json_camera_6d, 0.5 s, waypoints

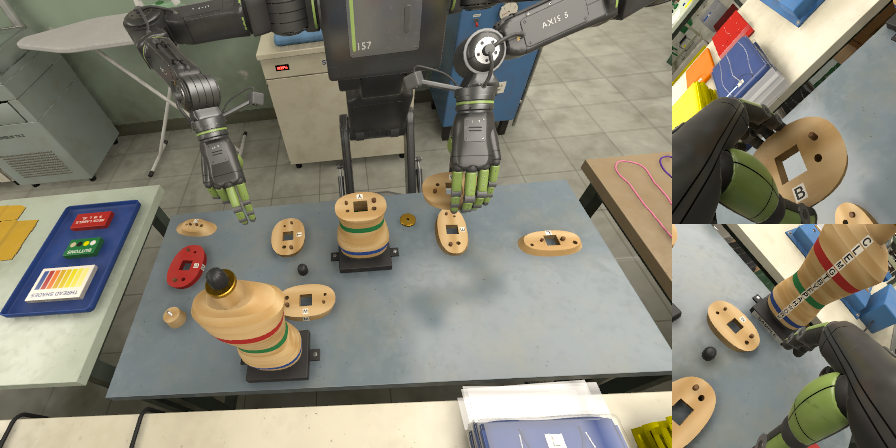R -199 -57 733, 10 60 79, 27 75 -60, 96, tips 16 -13 123, 24 106 124, 6 107 125, -10 40 66, -21 39 60. L 226 -69 633, 13 61 78, 12 -79 60, 79, tips 16 -1 125, 21 -96 126, 4 -95 125, -12 -92 122, -28 -93 108. Base. Camera 738, -11 -61 -78
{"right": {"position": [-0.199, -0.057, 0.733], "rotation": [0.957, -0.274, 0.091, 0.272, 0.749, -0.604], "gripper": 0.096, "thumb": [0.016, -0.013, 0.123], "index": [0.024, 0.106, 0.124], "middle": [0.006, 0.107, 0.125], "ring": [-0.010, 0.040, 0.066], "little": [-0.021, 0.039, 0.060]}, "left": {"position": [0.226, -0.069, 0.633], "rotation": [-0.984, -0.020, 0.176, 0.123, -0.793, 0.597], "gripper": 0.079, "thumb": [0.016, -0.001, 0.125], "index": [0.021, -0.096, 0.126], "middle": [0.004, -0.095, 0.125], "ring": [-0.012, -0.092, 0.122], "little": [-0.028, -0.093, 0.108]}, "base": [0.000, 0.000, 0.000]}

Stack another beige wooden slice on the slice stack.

{"right": {"position": [-0.199, -0.057, 0.733], "rotation": [0.957, -0.274, 0.091, 0.272, 0.749, -0.604], "gripper": 0.096, "thumb": [0.015, -0.013, 0.123], "index": [0.024, 0.107, 0.124], "middle": [0.007, 0.107, 0.125], "ring": [-0.010, 0.040, 0.066], "little": [-0.021, 0.039, 0.060]}, "left": {"position": [0.096, -0.081, 0.657], "rotation": [-0.992, 0.080, 0.100, -0.002, -0.790, 0.614], "gripper": 0.065, "thumb": [0.015, -0.035, 0.122], "index": [0.021, -0.075, 0.127], "middle": [0.005, -0.084, 0.125], "ring": [-0.012, -0.085, 0.122], "little": [-0.028, -0.093, 0.108]}, "base": [0.000, 0.000, 0.000]}
